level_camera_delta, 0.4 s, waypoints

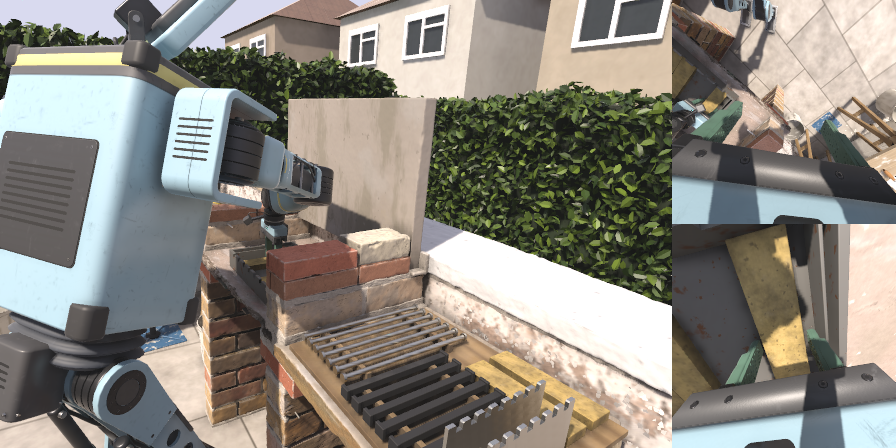R -189 471 1284, -3 100 6, -52 -7 85, 63. L -563 106 1220, 0 100 0, -91 0 41, 110. Base. Camera 506, 1 26 97, 100 -5 0

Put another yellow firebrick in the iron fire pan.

R501475499 L500500500
